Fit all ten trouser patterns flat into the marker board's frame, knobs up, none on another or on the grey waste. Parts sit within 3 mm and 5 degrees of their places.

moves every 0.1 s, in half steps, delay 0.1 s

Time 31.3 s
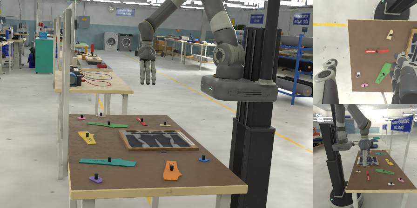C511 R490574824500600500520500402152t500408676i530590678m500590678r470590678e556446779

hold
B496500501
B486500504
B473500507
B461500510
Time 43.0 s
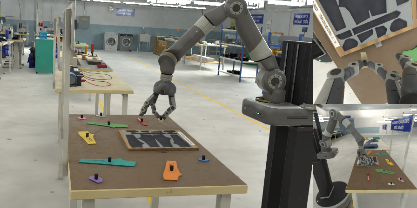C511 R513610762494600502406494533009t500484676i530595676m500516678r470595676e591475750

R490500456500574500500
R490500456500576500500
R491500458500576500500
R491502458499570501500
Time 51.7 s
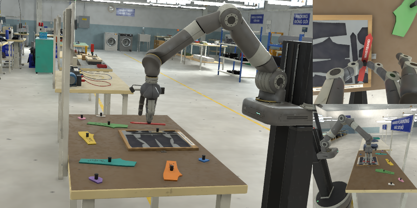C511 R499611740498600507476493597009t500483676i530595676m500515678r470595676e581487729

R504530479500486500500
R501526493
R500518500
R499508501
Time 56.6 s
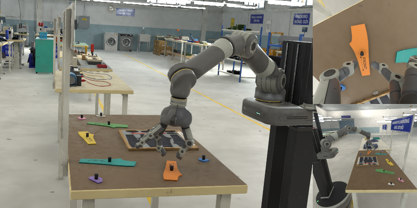C511 R521615617493600502403493522036t500469676i530622659m500529678r470625657e590518685

R500506494
R500502500
hold
hold
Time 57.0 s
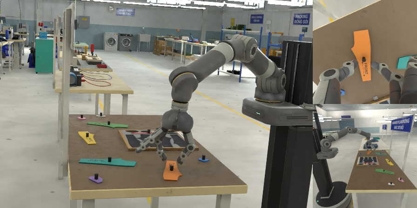C511 R522616615493600501402493521036t500469676i530622659m500529678r470625657e590518684

hold
R500512503t500506500i500503498m500495500
R501524501
R500528500m500495500
R500522500t500506500m500495500
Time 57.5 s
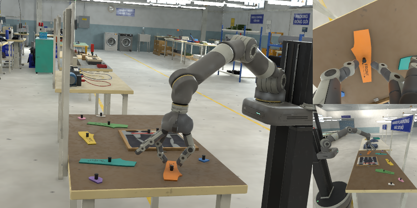C511 R522620615493600501402493521028t500473676i530624658m500525678r470625657e589520684

R499516501t500506500m500495500
R499510501t500506500m500495500
R500504500t500506500m500495500
Rt500506500m500495500
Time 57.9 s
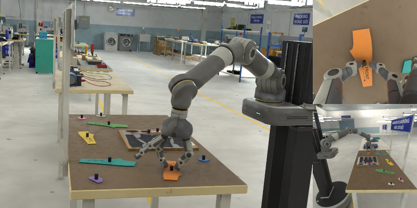C511 R522623615493600501402493521017t500479676i530625657m500520678r470625657e589521683

Rt500506500m500495500
Rt500506500m500495500
Rt500502498i500499501m500496498r500499501
Rt500504497i500494505m500491496r500496504
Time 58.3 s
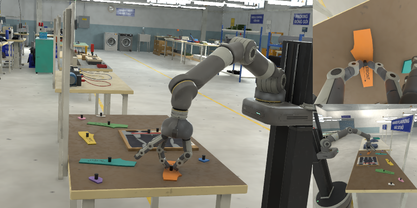C511 R522623615493600501402493521010t500484677i530625657m500517679r470625657e589521683

Rt500505497i500493506m500490495r500493506
Rt500507498i500492506r500492507
Ri500492506m500491497r500492506
R500492500i500492506r500492506
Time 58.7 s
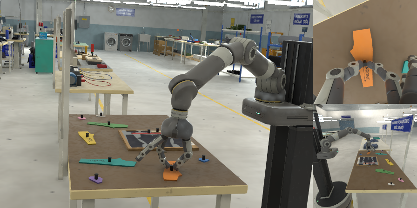C511 R522623615493600501402493521009t500484676i530616664m500516678r470617664e589521683

R500484500i500492505r500492506
R499464501i500492505r500492505
R497450506500498500500i500492505r500493504
R492448520i500492505r500497502
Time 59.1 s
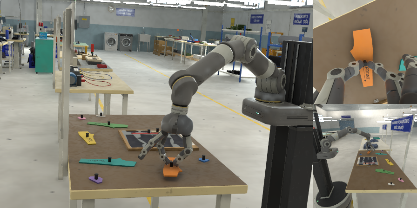C511 R521616615493600501402493520009t500484676i530606670m500516678r470606671e590517685

R482458541500496500500i500492505r500495503
R467474568500492500500i500492504r500494503
R457490592501492499500r500497502
R450498608501492499500i500496502r500498501
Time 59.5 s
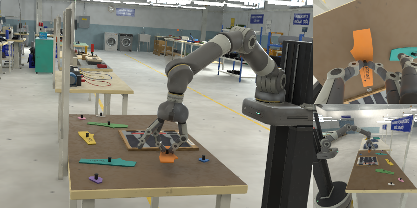C511 R514610633493600501401493515009t500484676i530597675m500516678r470602673e588508693

R448500614500490500500i500497501r500498501
R449498615500488500500r500499500
R449498615501488499500r500499500
R448500614501490499500r500498501
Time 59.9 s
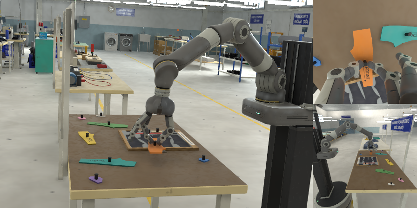C511 R503610655493600500400493507009t500484676i530594676m500516678r470600674e583500706

R446500615500490500500
R446498615500490500500r500497501
R448498614500490500500
R450504608503490500500
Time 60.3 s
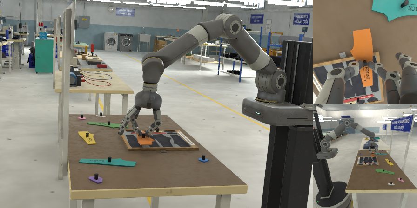C511 R492610681493600499400493499009t500484676i530594676m500516678r470597676e577497718

R455508598503492500500r500498501
R468518573500494500500
R479526547500496500500
R489528523
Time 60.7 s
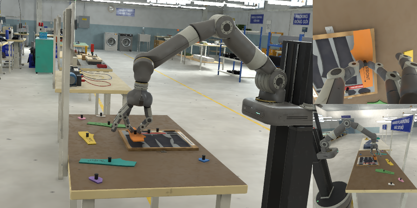C511 R484614698494600499400494493009t500484676i530594676m500516678r470595676e571499726

R496526507
R500518500
R500508500
R500502500
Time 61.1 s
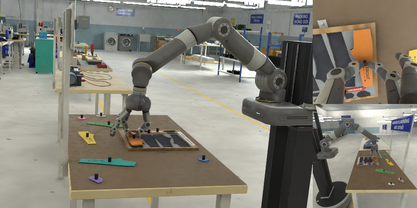C511 R484618699494600500400494493009t500484676i530594676m500516678r470595676e570501726

R500500500499498501500
hold
hold
R503502500
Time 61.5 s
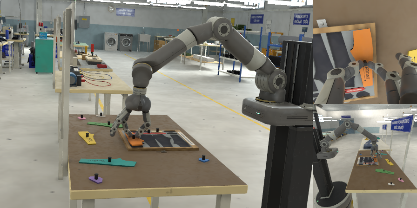C511 R483618699493600499401493493009t500484676i530594676m500516678r470595676e570500726

R503504500
R500504500499498501500
R500506500
R500508500
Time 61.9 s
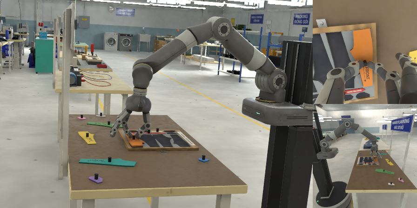C511 R484619698492600499401492492009t500484676i530594676m500516678r470595676e570500727

R500510500
R500506500
R500504500
hold
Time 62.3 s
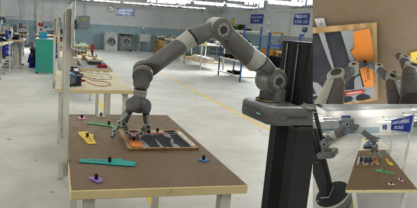C511 R484621698492600498401492492009t500484676i530594676m500516678r470595676e569501726

hold
R500494500
R500488500501502499500
R500490500501504496500
R500496500500504494500
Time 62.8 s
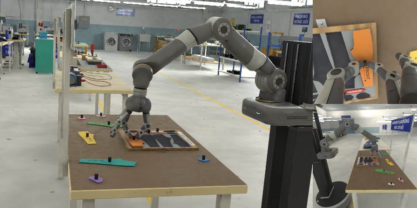C511 R484619698494600499400494494009t500484676i530594676m500516678r470595676e570501726

R501500501501504496500
hold
hold
hold
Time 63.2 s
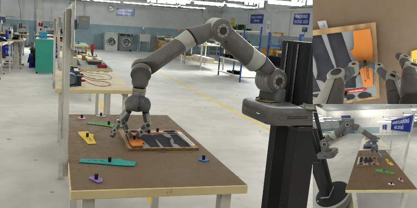C511 R484619698495600500400495495009t500484676i530594676m500516678r470595676e569502726

R499500501
hold
hold
R500500500500498503500
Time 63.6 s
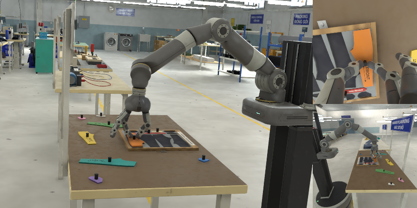C511 R484619699495600500400495495009t500484676i530594676m500516678r470595676e569502726

R501500501499496504500
R501500501499498504500
R499504501
R500508500
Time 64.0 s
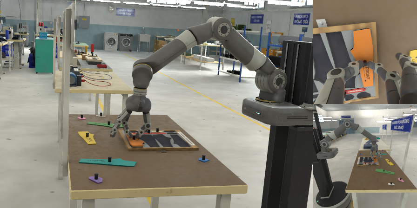C511 R484619699493600499400493493009t500484676i530594676m500516678r470595676e570500726

R500508500
R500506500
hold
hold
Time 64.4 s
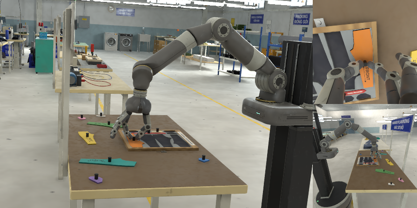C511 R484621699493600499400493493009t500484676i530594676m500516678r470595676e569501726

R501500499
R503498497
hold
hold
R501500499
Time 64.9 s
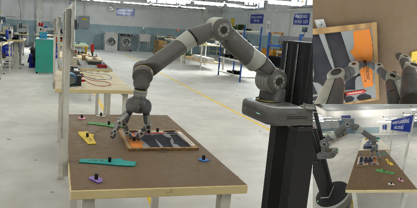C511 R484620698493600499400493493009t500484676i530594676m500516678r470595676e570501726

R501502499
R500502500
R500502500
hold
R499500501
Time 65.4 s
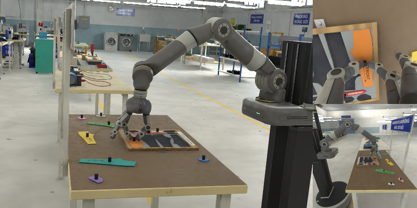C511 R484621698493600499400493493009t500484676i530594676m500516678r470595676e569501726

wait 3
Rt500503499m500495499
Rt500499500m500499500
Rt500498500m500501500
Rt500497500m500503500
Rt500496500m500504500
R500498500t500491500i500509496m500508500r500508496
R500492500t500487500i500519490m500511500r500517491
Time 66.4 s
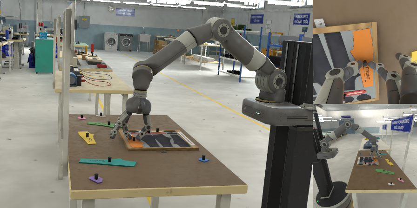C511 R484621698493600499400493493019t500479676i530596676m500521679r470596676e569501726

R501484499i500520489m500508499r500523486
R506470497i500517488r500519487
R515458493i500513490
R539460477t500499499i500510492r500508493
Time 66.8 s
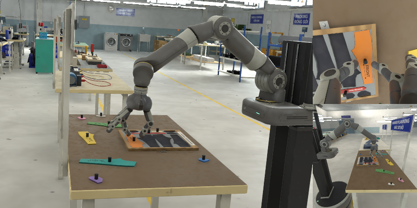C511 R487613697492600499400492494037t500469676i530620661m500529678r470620661e572497726

R563472458
R584486445501502499500r500504497
R598494436i500501499
R605498432501502499500
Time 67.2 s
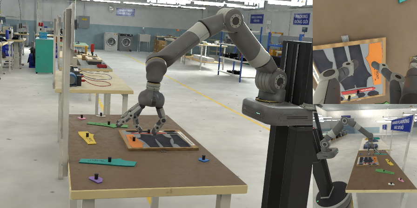C511 R503611686493600499400493495037t500469676i530624657m500529678r470625657e584488722

R607500431500502500500
R607500431500502500500
R607500431500502497500
R605502432500502497500
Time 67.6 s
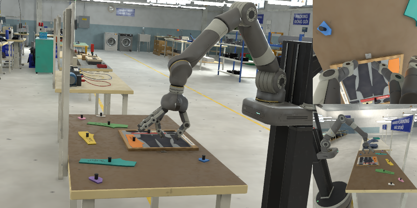C511 R527611671492600499400492496037t500469676i530623658m500529678r470625657e596482716

R605504432501504499500
R601508436
R591516441
R567520457499500499500
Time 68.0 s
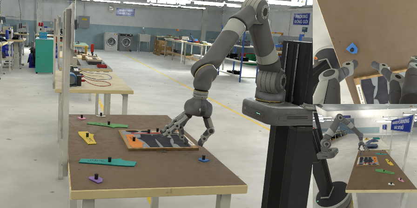C511 R549613656493600500400493498037t500469676i530623658m500529678r470625657e606480710

R543522473
R521516487
R507508496
hold
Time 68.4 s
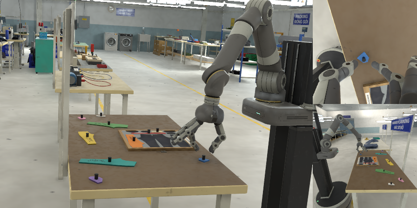C511 R555616652493600500400493498037t500469676i530623658m500529678r470625657e608480707

hold
hold
R499512501500502500500t500504500m500496500
R500522503
R501526501t500504500m500496500
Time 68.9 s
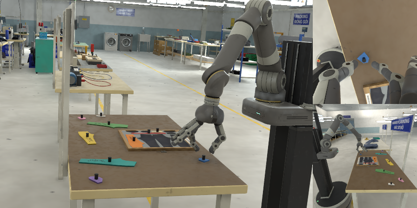C511 R555618653493600500400493499034t500470676i530623658m500528678r470625657e607481706

R501524501t500504500m500496500
R499518501t500504500m500496500
R499510501t500504500m500496500
Rt500504500m500496500
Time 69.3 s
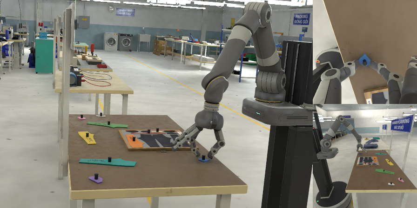C511 R555623653493600500400493499025t500474676i530623658m500523678r470625657e606483705

Rt500504500m500496500
Rt500504500m500496500
Rt500504500m500496500
Rt500504500m500496500
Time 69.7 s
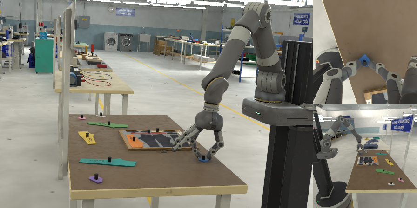C511 R555623653493600500400493499016t500479675i530623658m500518678r470625657e606483705

Rt500504500m500496500
Rt500504500m500496500
Rt500501500m500499500
Rt500502499i500499500m500495498r500498501
R500494500t500504498i500495504m500491496r500493506
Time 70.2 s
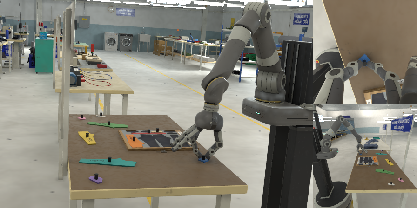C511 R555623653493600500400493499011t500482676i530623659m500516678r470624657e606483705

R500484500i500491507r500493506
R500466500t500506498i500493506r500492506
R499450504500498500500i500495504r500492506
R488450519500494500500i500498502r500492506
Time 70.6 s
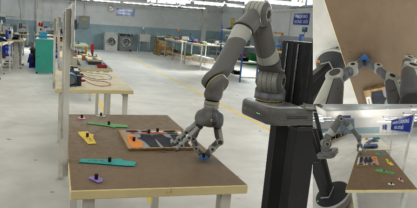C511 R555617653493600500400493499009t500482675i530611668m500514677r470616664e608480708

R475460537501488499500r500492505
R456478566501480499500i500498501r500492505
R442492588500474500500i500497502r500492505
R432498601500470500500i500496503r500492505
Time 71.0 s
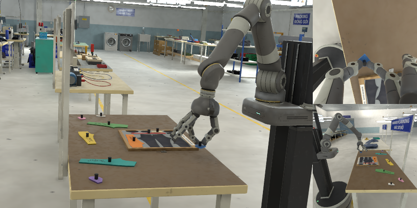C511 R548610664493600499401493487009t500482675i530608670m500514677r470606670e606476718

R429498607501468499500
R428500608501468499500i500499501r500496502
R428500608500466500500i500502499
R426500610500466500500
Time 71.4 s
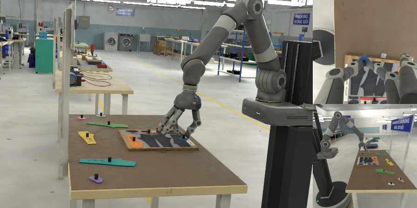C511 R532610687494600497408494462009t500482675i530606672m500514677r470599675e598475730

R428500608500468500500r500498501
R428500608501468501500
R428500608501466501500
R428500608500466500500
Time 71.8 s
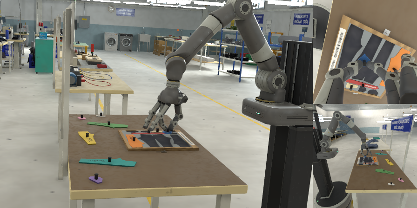C511 R516610712495600496420493440009t500482675i530608671m500514677r470598675e589477742

R426500607500468500500
R432504601501470501500
R439508591501472501500
R454518570500478500500
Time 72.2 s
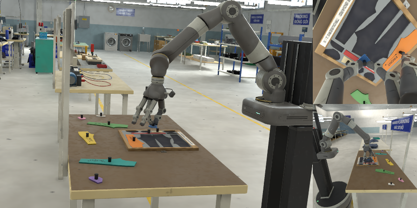C511 R501611735496600495438493422009t500482675i530608670m500514677r470598676e580483754

R469528546500486500500
R486530520
R496526504
R500516500500500503500
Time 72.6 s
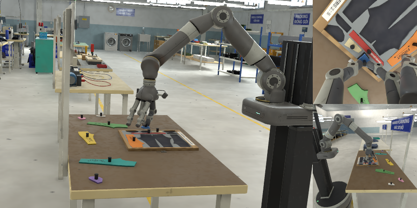C511 R495616743497600494445494417009t500482675i530608670m500514677r470598676e575488757

R500510500
hold
hold
hold
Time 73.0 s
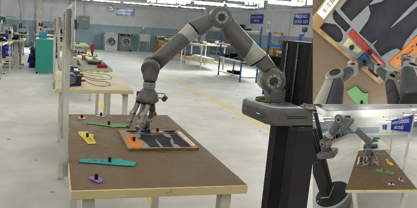C511 R495618743496600494445493417009t500482675i530608670m500514677r470598676e575488757

R500502500500498500500
R500504500
R500506500
R501508501
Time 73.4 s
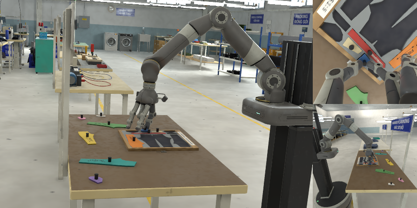C511 R495619743496600494446493416009t500482675i530608670m500514677r470598676e574489757

R501508501
R500508500
R500506500
R500504500
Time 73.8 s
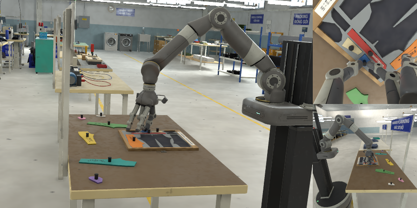C511 R495621744496600494446493416009t500482675i530608670m500515677r470598676e573489757

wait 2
R500500500t500503499m500496499
Rt500499500m500499500
Rt500498500m500501500
Rt500497500m500503500
R500500500t500496500m500504500
R500498500t500492500i500505497m500509500r500508496
R500494500t500490500i500509494m500511500r500516491
R500488500t500491500r500520487
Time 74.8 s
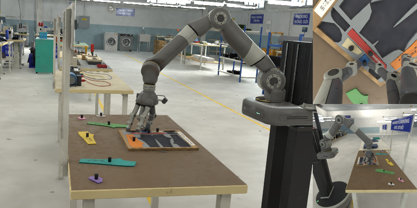C511 R495621744496600494446493416022t500476676i530610669m500521678r470601674e574489757

R500472500i500506496r500516489
R501456499i500508493r500510492
R501448499i500508493m500501500r500509493
R500450500i500505496r500506495
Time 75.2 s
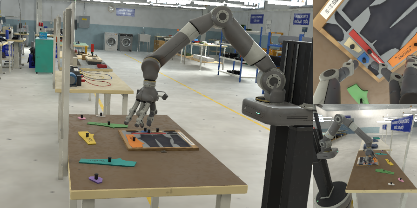C511 R495613743496600494446493416036t500469676i530618663m500528678r470620662e578485757

R499468501i500507494
R499484501i500505496r500502498
R500494500i500503497
hold
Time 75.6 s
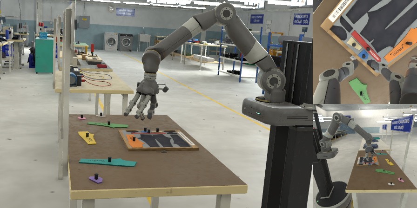C511 R495607744496600494446493416036t500469676i530624658m500529678r470624658e580483757

hold
hold
B500500504
B500500515
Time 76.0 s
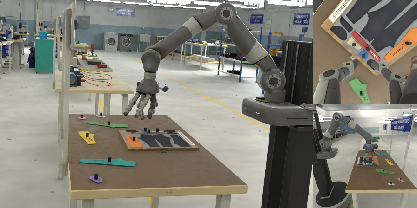C511 R495607743496600494446493416036t500469676i530624657m500529678r470624657e580484757

B500500531
R501500496 B500500545
R501500496 B500500556
R500500497501498499500 B500500564
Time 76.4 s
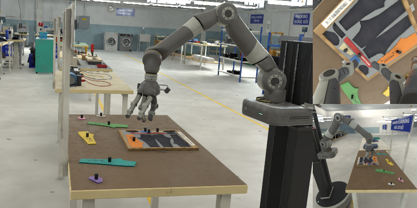C511 R499607722497600493457493410036t500469676i530625657m500529678r470624657e581484747

B500500568
R501500499500500500500 B500500568
B500500563
B500500555
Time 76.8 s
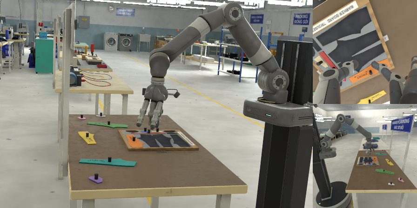C511 R508607693499600493475493403036t500469676i530625657m500529678r470625657e585484731

R499500501 B500500544
B500500530
B500500514
R497500506 B504500505
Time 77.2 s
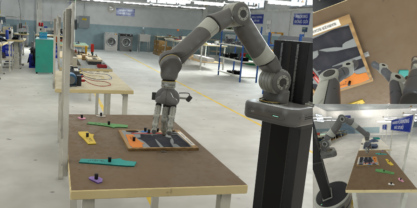C511 R517607676499600494487493401036t500469676i530625657m500529678r470625657e588484724

B515500508
B528501516
B539501523
R500502494 B548501527
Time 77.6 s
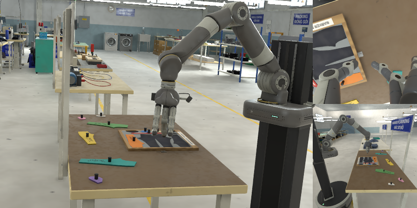C511 R514607665500600493491493401036t500469676i530625657m500529678r470625657e581484714

B555502532
B560502537
B563502538
B562502538
